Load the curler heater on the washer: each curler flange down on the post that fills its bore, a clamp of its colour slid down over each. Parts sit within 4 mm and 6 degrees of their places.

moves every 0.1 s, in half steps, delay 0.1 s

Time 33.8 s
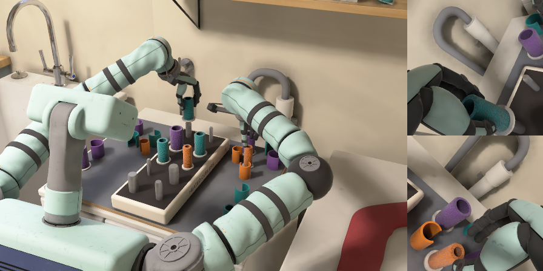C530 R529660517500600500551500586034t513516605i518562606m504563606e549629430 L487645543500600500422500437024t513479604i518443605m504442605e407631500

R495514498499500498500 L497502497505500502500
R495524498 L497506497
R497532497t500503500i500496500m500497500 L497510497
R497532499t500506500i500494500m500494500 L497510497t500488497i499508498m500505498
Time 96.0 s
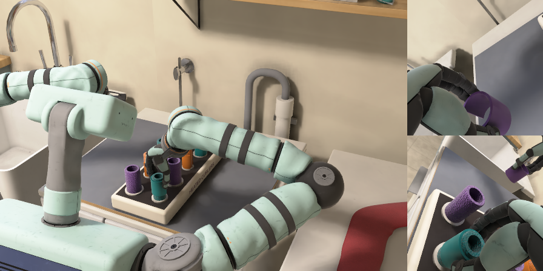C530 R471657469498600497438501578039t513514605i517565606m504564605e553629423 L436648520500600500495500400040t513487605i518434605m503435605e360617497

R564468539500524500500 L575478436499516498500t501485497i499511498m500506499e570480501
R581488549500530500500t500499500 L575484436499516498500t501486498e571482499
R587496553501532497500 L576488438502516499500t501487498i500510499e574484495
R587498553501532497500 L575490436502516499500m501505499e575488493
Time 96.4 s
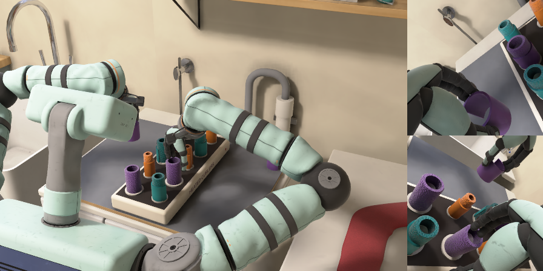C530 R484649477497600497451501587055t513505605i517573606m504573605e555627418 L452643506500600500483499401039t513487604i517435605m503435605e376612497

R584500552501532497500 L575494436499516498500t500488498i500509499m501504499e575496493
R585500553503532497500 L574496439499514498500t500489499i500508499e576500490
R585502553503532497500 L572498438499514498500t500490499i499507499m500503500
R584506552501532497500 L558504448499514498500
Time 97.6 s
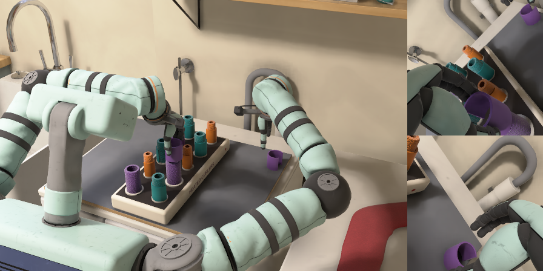C530 R540656512499600499521501598055t513505605i517573606m504573605e555632421 L479644485500600500465500406040t513488604i518435605m503436605e402609491

R527538517501518497500 Lt501487498i500508499
R507524506501510497500 Lm500504499
R498508501
hold
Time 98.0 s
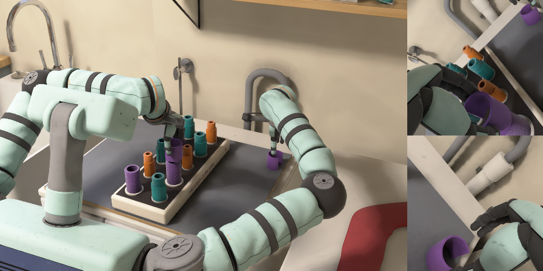C530 R548665517500600500535500594055t513505605i517573606m504573605e555636423 L479644485500600500465500406039t513487604i518435605m503436605e402609491

hold
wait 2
L496496500
R496496500
L496498500
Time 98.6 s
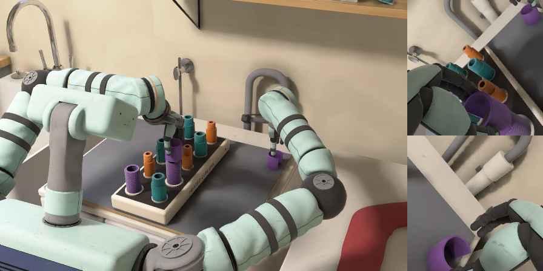C530 R548665517500600500535500594055t513505605i517573606m504573605e555636423 L479644485500600500465500406039t513487604i518435605m503436605e402609491

hold
hold
hold
R497502497 L495498498500500496500
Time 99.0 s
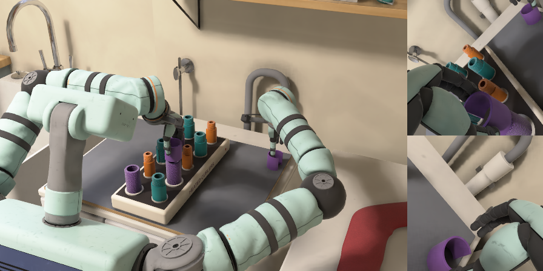C530 R548665517500600500535500594055t513505605i517573606m504573605e555636424 L479644485500600500465500406039t513487604i518435605m503436605e402609491

R497508497 L495502498501500491500
R495518498501500502500 L496506500
R495524498t500502500i500498500m500497500 L496510500
R497524497t500504500i500496500m500495500 L497510499
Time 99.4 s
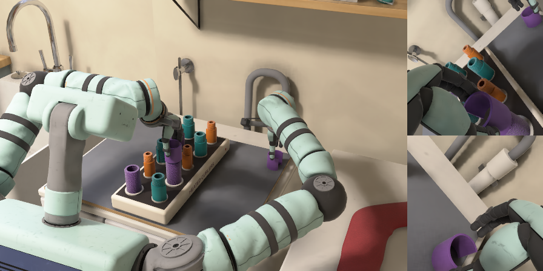C530 R547669517500600500535500594055t513505605i517573606m504573605e555637423 L479646485504600500465501406039t513487604i518435605m503436605e400610493

R499520498m500495500 L497510497
R497512499t500504500i500496500m500495500 L497514497
Rt500504500i500495500m500495500 L497520499
R497500497t500504500i500495500 L497532499
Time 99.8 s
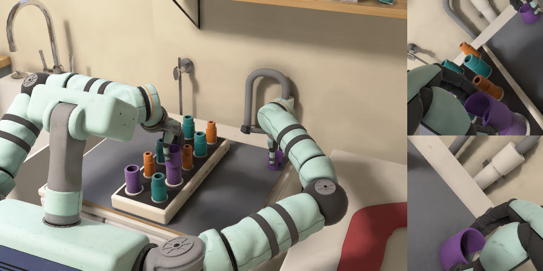C530 R548673517500600500535500594045t513510605i517568606m504567605e556639423 L479649485503600500465501406039t513487604i518435605m503436605e401611494

R497498499t500504500m500498500 L497544499e508538518
R497496499t500514498i500492499m500496499 L499546498
R497494499t502528493i500483496m500491498 L497540499
R495480498500496500500t503533490i500479495m500488497 L497528497
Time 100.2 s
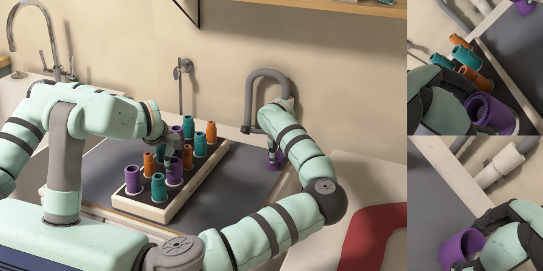C530 R547673517500600500535500594039t513513605i518565605m503565605e556639423 L479659485503600500465501406039t513487604i518435605m503436605e402617496

R491460495500488500500t502525493i499484496m500490497 L497516497t501491499i499507499m501503500
R478436488500478500500t501518496i499488497m501494498 Lt500497500i500502500m500501500
R459416480502468499500t500511498i499492499m501496499 L497496499t500501500i500499500m500499500
R436418472500464500500t500508499i500495499m501497499 L497492499t500501500i500499500m500499500
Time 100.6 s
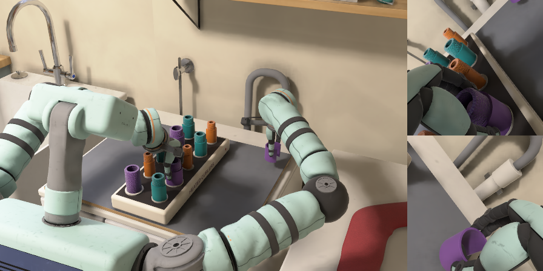C530 R544664516500600500523500597038t513513604i518564605m503565605e556637422 L479662485503600500465501406041t513488604i518435605m503435605e402619497

R421430466500462500500t500505500i500497500m500498500 L497488499t500502500i500498500m500498500
R410442461500462500500t500503500i500498500m500499500 L494476500t500502500i500498500m500497500
R404454457500462500500 L486464504t500505500i500494500m500494500
R400462457500462500500t500507499i499496499m500497499 L464450513t500504500i500495500
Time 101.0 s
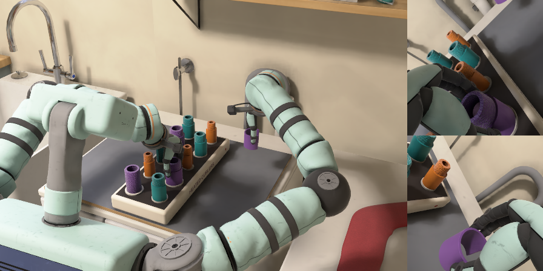C530 R527650508500600501495499600041t513512605i518565605m503565605e555631420 L478659485503600500465501406046t513491604i518432605m503432605e402618497

R397470456498460501500t501510499i499494499 L441440525t500501500i500498500m500498500
R393476456498460501500t501512498i499493499m500496499 L419446534t500505500i500495500m500494500e420494511
R395482455498462501500t501513498i500492499m500496499 L408460538499500503500t500510500i500489500m500489500e408504512
R395486455498462501500 L403472542t500515499i500488500m500484500e402514510
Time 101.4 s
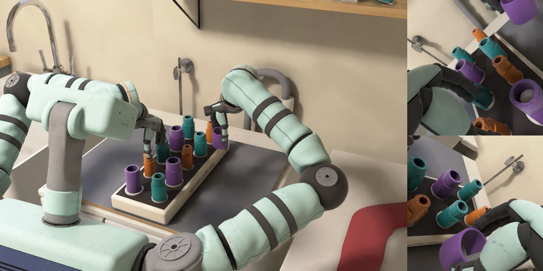C530 R506644499500600501467499594039t513513604i517565605m503565605e554628421 L464648491504600500465501406057t513495605i518426606m503426605e388614497

R395488455498460501500t501514498i500490499m501493499 L401480543t500513499i500490500m500487500e400520505
R395490455498460501500i499491499 L400484541i500492499e402524498
R394492453498462501500t500513498 L400488541502500504500e402530493
R395496455499462503500t500511498i499493499m500495499 L401494543
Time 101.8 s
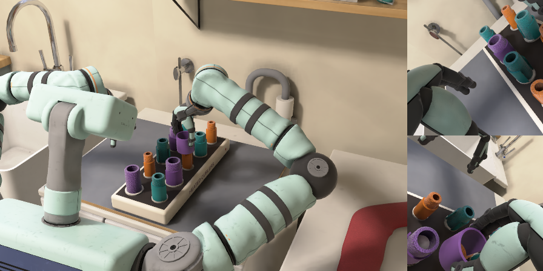C530 R483642489501600500441500580039t513513604i518564605m504564605e550626427 L443645501503600500464501407081t513510603i518412605m503411605e366617498

R397496454501462502500t500509499i500494499m500496499 L401496543
R399502455500462500500t500508499i500495499 L402498541499500503500
R407504459498464501500 L411496537
R430506468499474503500t500508499 L434496528
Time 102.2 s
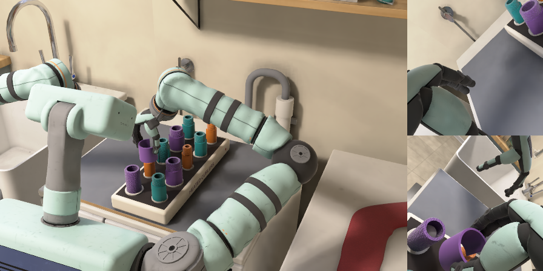C530 R461643480501600501420500560039t513512604i518564605m503564605e543625436 L422644510502600500464501407081t513510603i518411604m503411605e344623492

R458508478499484503500t500509499 L459498517501498502500
R482504488t500510499 L483498507
R498500494500498500500
R501498497500498500500 L501496497501500502500
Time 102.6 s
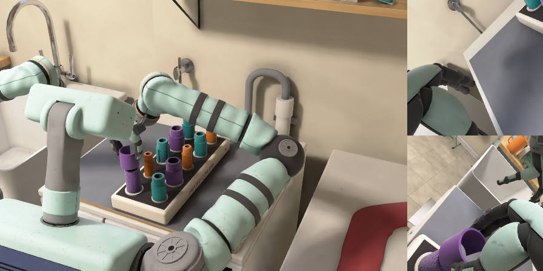C530 R453644476500600500415500552039t513512604i518564605m503564605e538625442 L414644514501600500465500406081t513510603i518411604m503411605e335626487

hold
hold
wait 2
R503498497 L503496497
R505498496 L505496496
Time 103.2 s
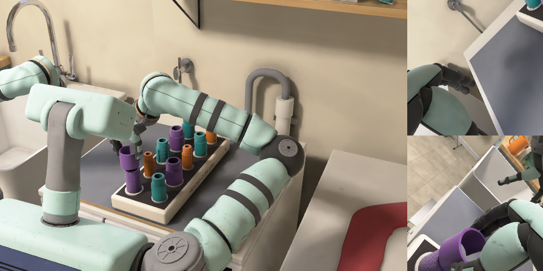C530 R453644476500600500414500551039t513512604i518564605m503564605e538625442 L414644514501600500465500406081t513510603i518411604m503411605e335626487

hold
hold
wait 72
R502500499
R503502501
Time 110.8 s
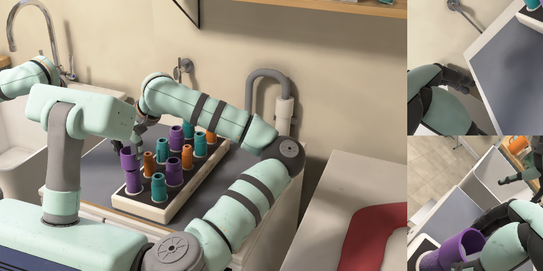C530 R453644476500600500414500551039t513512604i518564605m503564605e538626442 L414644514501600500465500406081t513510603i518411604m503411605e335625487

R502506499
R501510497
R501512497
R501512497
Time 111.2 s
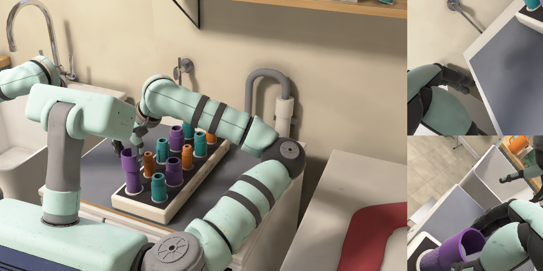C530 R454646477500600500414500551039t513512604i518564605m503564605e539627442 L414644514501600500465500406081t513510603i518411604m503411605e335626487

R501514497
R499520498
R499532498
R501544497
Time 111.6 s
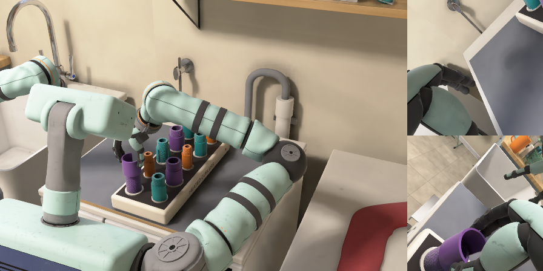C530 R454650477500600500414500551039t513512604i518564605m503564605e539629442 L414644514501600500465500406081t513510603i518411604m503411605e335625487

R501546497
R501540497
R499528498
R499514498t499508499
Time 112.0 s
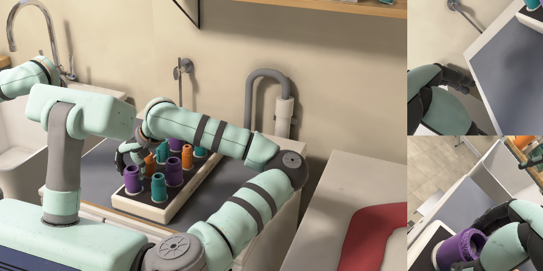C530 R454660477500600500414500551039t513512604i518564605m503564605e541635443 L414644514501600500465500406081t513510603i518411604m503411605e335626487

Rt500503500i500499500m500499500
Rt500499500i500501500m500501500
R501494497t500499500i500502500m500502500
R501488497t500498500i500502500m500502500
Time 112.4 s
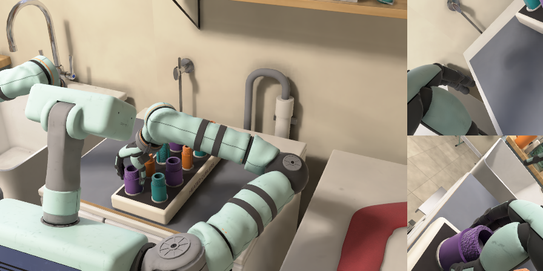C530 R454662477500600500414500551041t513511605i518565605m503565605e541637443 L414644514501600500465500406081t513510603i518411604m503411605e335625487

R501476497t500498500i500502500m500502500
R501462497502502499500t500495500i500506500m500506500
R506442498502506499500t500496500
R516428498500512500500t500499500i500502500m500503500
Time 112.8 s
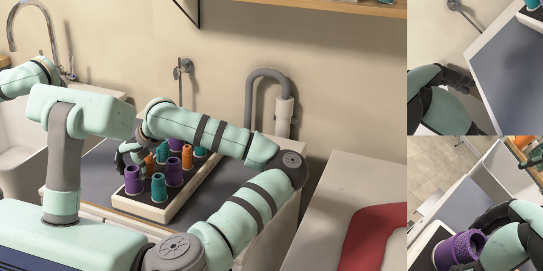C530 R454658477500600500414500552047t513508605i518568605m503568605e541634442 L414644514500600500465500406081t513510603i518411604m503411605e335626487

R542442496500522500500t500495500i500505500m500506500
R565464495500532500500t500490500i500511500m500511500
R576478495500536500500t500485499i500513500m500515500 L503496497
R578486496500536500500t500487499i500513499m500513500
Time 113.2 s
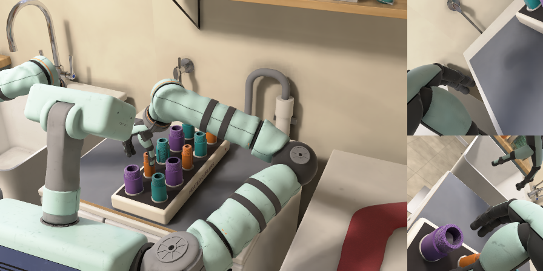C530 R462647476500600500424500565062t513502605i518576605m503577605e544625435 L414644514501600500465500406081t513510603i518411604m503411605e335626487

R576490495500534500500
R576490495500536500500
R576492496500536500500
R576494496499536498500
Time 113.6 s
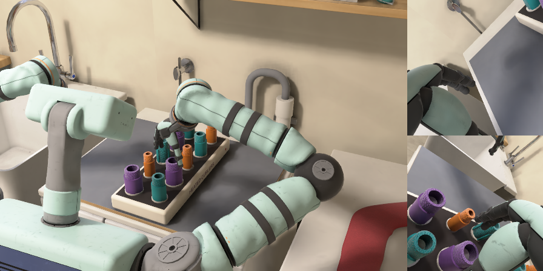C530 R479644476500600500444499583081t513490603i518589604m503589605e553624420 L414644514501600500465500406081t513510603i518411604m503411605e335625487

R578496496499536498500
R576496496500536500500
R576496496500536500500
R576496495499534498500
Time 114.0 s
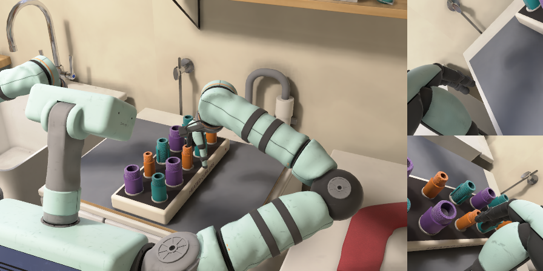C530 R496644475499600500469500595081t513490603i518589604m503589605e557624407 L414644514501600500465500406081t513510603i518411604m503411605e335626487

R574496495499534498500
R569498495502532499500
R552498496502524499500
R532496498499516498500
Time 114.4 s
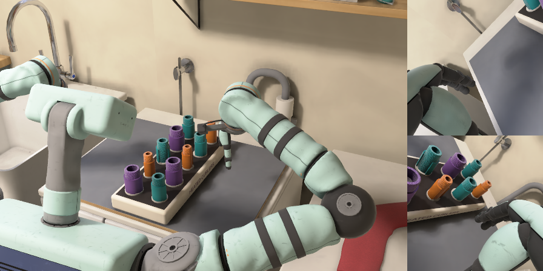C530 R513644475499600500494500600081t513490603i518589604m503589605e559624397 L414644514501600500465500406081t513510603i518411604m503411605e335625488

R514496498499508498500
hold
hold
R497498499500500500500
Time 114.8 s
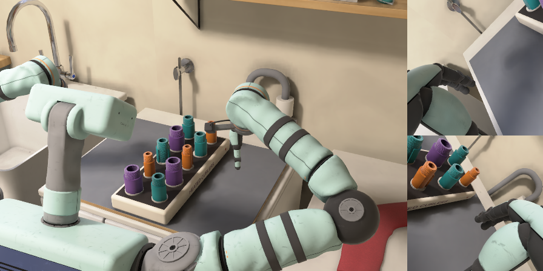C530 R517644475500600500502500600081t513490603i518589604m503589605e559625395 L414644514500600500465500406081t513510603i518411604m503411605e335626488

hold
hold
hold
R498496496
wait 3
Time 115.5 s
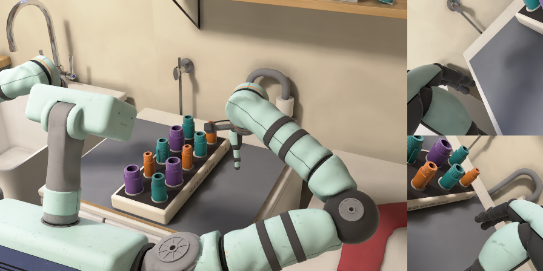C530 R517644475500600500502500600081t513490603i518589604m503589605e559625395 L414644514500600500465500406081t513510603i518411604m503411605e335625488

hold
hold
hold
hold
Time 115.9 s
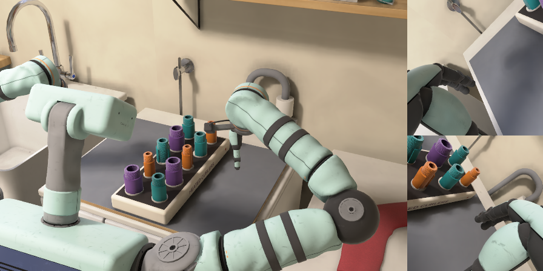C530 R517644475500600500502500600081t513490603i518589604m503589605e559625395 L414644514500600500465500406081t513510603i518411604m503411605e335625488

hold
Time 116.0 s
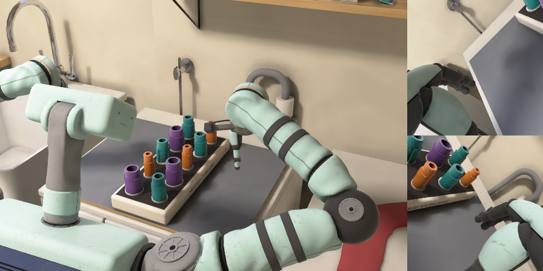C530 R517644475500600500502500600081t513490603i518589604m503589605e559625395 L414644514500600500465500406081t513510603i518411604m503411605e335625488

hold
hold
hold
hold
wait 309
done
